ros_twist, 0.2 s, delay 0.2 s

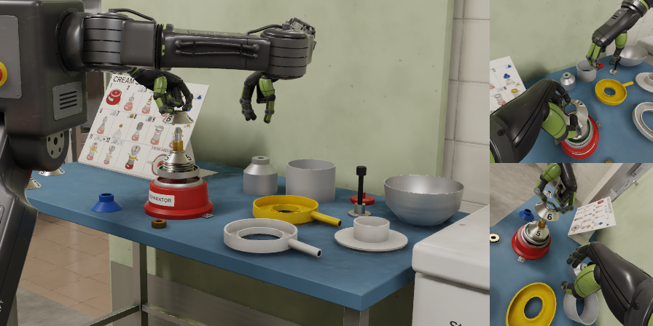R 496 -381 237, -1 0 -100, 50 87 0, 38, tips 15 20 124, 24 74 125, 6 73 125, -10 40 66, -21 39 59. L 450 -197 238, -18 -43 -89, -92 40 0, 18, tips 17 -24 106, 17 -69 108, 7 -44 64, -10 -43 57, -21 -42 52. Base. Camera -1216 -840 524, 94 27 -22, 28 -96 1

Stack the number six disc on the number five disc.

right_twist: {linear: {x: 0.000, y: 0.000, z: 0.000}, angular: {x: 0.00, y: 0.00, z: 0.00}}
right_gripper: {position: 0.038}
right_thumb: {thumb_x: 0.000, thumb_y: 0.000, thumb_z: 0.000}
right_index: {index_x: 0.000, index_y: 0.000, index_z: 0.000}
right_middle: {middle_x: 0.000, middle_y: 0.000, middle_z: 0.000}
right_ring: {ring_x: 0.000, ring_y: 0.000, ring_z: 0.000}
right_little: {little_x: 0.000, little_y: 0.000, little_z: 0.000}
left_twist: {linear: {x: -0.003, y: 0.001, z: -0.029}, angular: {x: -0.02, y: 0.00, z: 0.00}}
left_gripper: {position: 0.003}
left_thumb: {thumb_x: 0.000, thumb_y: 0.000, thumb_z: 0.000}
left_index: {index_x: 0.000, index_y: 0.000, index_z: 0.000}
left_middle: {middle_x: 0.000, middle_y: 0.000, middle_z: 0.000}
left_ring: {ring_x: 0.000, ring_y: 0.000, ring_z: 0.000}
left_little: {little_x: 0.000, little_y: 0.000, little_z: 0.000}
cmd_vel: {linear: {x: 0.000, y: 0.000}, angular: {z: 0.00}}
